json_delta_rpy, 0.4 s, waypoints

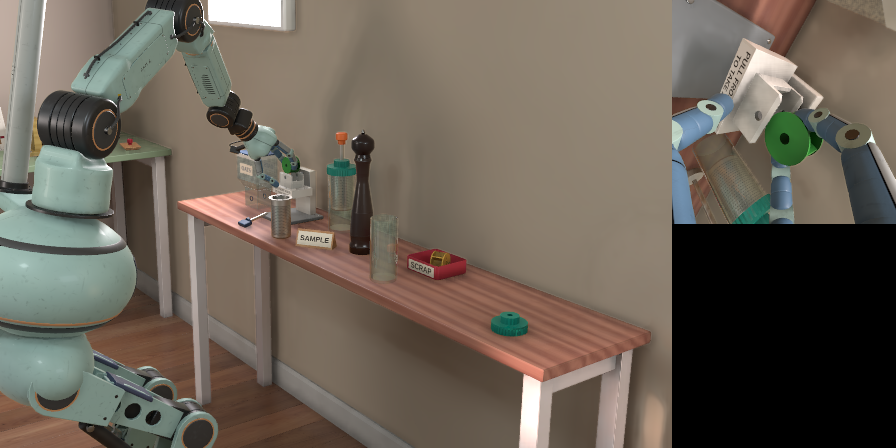R 627 324 147, 74 1 -67, 67 1 74, 48, tips 0 -56 147, 19 7 149, -18 6 149. Base. Camera -609 -1684 649, 55 79 -27, 82 -57 0

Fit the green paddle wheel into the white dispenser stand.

{"arm": {"position": {"x": 0.1, "y": 0.0, "z": -22.5}, "rotation": {"roll": 0.0, "pitch": -0.1, "yaw": 0.1}, "grip": 0.23, "thumb": {"thumb_x": 0.0, "thumb_y": -0.2, "thumb_z": 0.0}, "index": {"index_x": -11.6, "index_y": -1.8, "index_z": -3.4}, "middle": {"middle_x": 13.1, "middle_y": -1.5, "middle_z": -4.3}}, "base": {"forward": -0.3, "left": 0.4, "turn_left": 0.0}}
